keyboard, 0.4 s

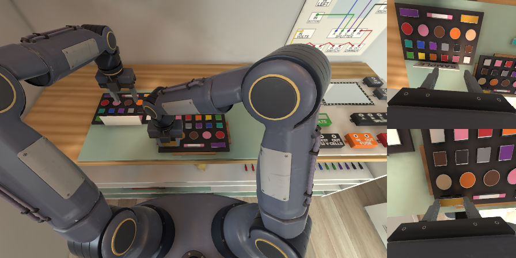R -92 563 309, 0 100 0, 100 0 2, 55. L -254 464 443, 0 100 0, 100 0 2, 60. Base. Head -1 56. Camera 610, 0 83 55, 100 0 0

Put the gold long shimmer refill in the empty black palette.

R> f10 s1 x6
